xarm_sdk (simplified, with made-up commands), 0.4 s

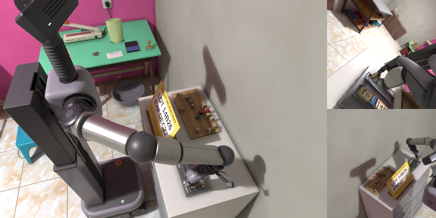R 434 -389 62, -1 1 -100, -100 0 1, 4, tips 13 27 104, 14 51 105, 6 38 53, -9 36 47. Base. Camera 264 -672 899, 14 63 -76, 97 -23 -2
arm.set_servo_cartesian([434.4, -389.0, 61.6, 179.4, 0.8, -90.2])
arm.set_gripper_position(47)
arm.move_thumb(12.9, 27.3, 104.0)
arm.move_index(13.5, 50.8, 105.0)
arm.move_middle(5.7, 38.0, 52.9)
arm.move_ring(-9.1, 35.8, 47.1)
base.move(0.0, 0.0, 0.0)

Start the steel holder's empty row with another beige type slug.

arm.set_servo_cartesian([434.4, -389.5, 47.0, 179.5, 0.8, -90.2])
arm.set_gripper_position(0)
arm.move_thumb(13.7, 36.4, 101.1)
arm.move_index(14.8, 41.9, 101.9)
arm.move_middle(5.7, 37.4, 53.5)
arm.move_ring(-8.6, 35.3, 47.5)
base.move(-0.2, 0.0, 0.0)
